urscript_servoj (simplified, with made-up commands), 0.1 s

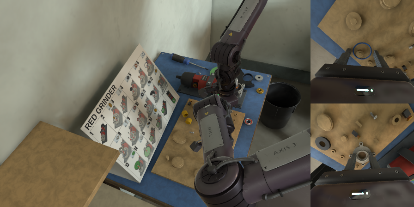R joints 80 21 -119 93 -58 -11 -64, 412 -78 32, 0 0 -100, 71 -71 0, 38. L joints 61 37 -97 101 -69 -27 15, 372 125 25, 0 0 -100, 70 -71 0, 70. Torso joints 848. Base. Camera 268 613 898, 36 -55 -75, -90 -43 -12
right: servoj([1.4000, 0.3591, -2.0716, 1.6168, -1.0187, -0.1864, -1.1091])
right: rq_move(167)
left: servoj([1.0675, 0.6384, -1.6977, 1.7543, -1.2000, -0.4710, 0.2587])
left: rq_move(93)
set_torso([0.848])
set_base([0.000, 0.000, 0.0000])

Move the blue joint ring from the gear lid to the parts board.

right: servoj([1.3990, 0.3585, -2.0721, 1.6157, -1.0178, -0.1868, -1.1094])
right: rq_move(134)
set_base([0.000, 0.000, -0.0001])
